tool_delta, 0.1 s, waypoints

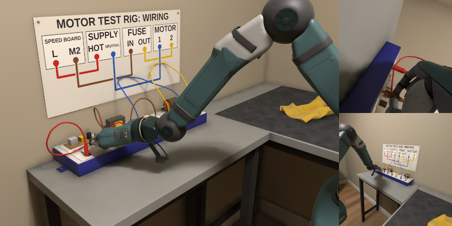R -192 394 838, -49 37 79, -87 -8 -49, 0, tips 18 35 106, 19 56 108, 7 45 62. Base. Camera 459, 0 35 94, 100 0 0

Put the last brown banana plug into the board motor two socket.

R513498506500501500499t504520488i504483489m500499501 B500500499
